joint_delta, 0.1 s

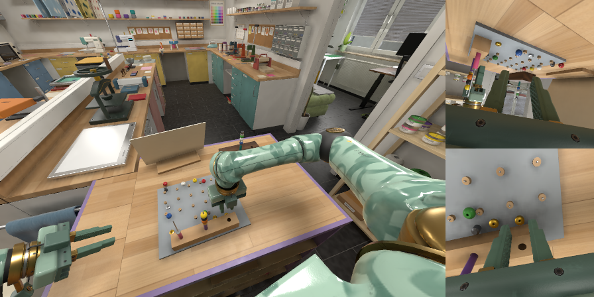R joints 75 43 -90 122 102 -104 -62, 365 -159 59, -1 0 -100, -10 -99 0, 25. L joints 93 71 -118 119 -52 25 100, 406 182 111, 21 -79 -57, 97 25 0, 30. Torso joints 356. Base. Head -25 41. Camera 136 -36 552, 69 -32 -65, -43 -90 0

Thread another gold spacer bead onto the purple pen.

R490503500499485507493500 B500500500
